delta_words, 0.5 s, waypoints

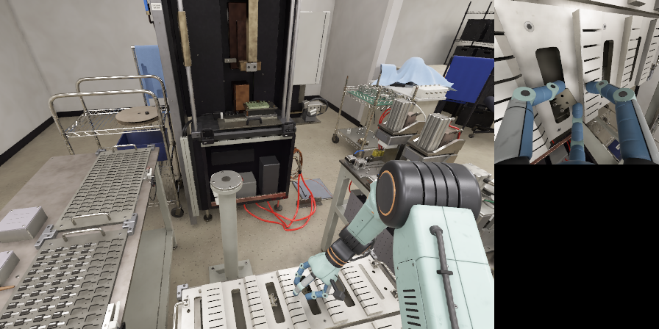R 169 734 414, -54 83 -12, -79 -45 42, 38, tips 0 -29 147, 22 13 146, -22 15 146. Base. Camera 1550, 0 54 84, 100 0 0

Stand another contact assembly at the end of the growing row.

R left 3 up 21 cw 3 tipright 5 close 19t500504498i497499498m503497498
